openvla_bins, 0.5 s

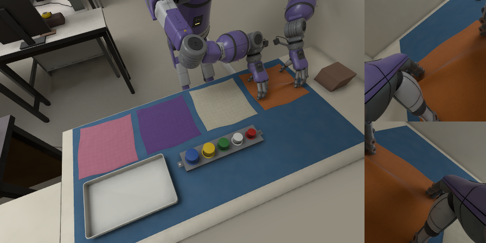R 367 -167 847, 9 53 84, 35 78 -53, 96, tips 15 -12 123, 21 106 124, 4 106 125, -13 107 121. L 539 -222 864, 9 54 84, -34 -77 53, 96, tips 15 12 123, 21 -106 124, 4 -106 125, -13 -106 121. Base. Camera 674, -9 -53 -84

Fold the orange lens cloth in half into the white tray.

129 131 132 128 128 128 255 128 128 128 128 128 128 128 128 128 128 128 128 128 130 132 129 127 128 255 128 128 128 128 128 128 128 128 128 128 128 128 128 128 128
